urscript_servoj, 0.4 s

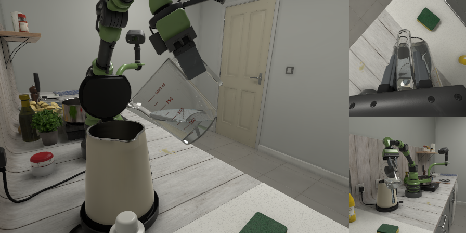R joints 47 38 51 0 90 91, 346 -259 338, 49 11 -86, 21 -98 -1, 22. Camera 379 -675 359, -16 95 -28, 99 17 2
servoj([0.8225, 0.6625, 0.8987, -0.0020, 1.5767, 1.5891])
rq_move(196)

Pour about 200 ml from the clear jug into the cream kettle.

servoj([0.8809, 0.5861, 1.0587, 0.1707, 1.4647, 1.5080])
rq_move(212)
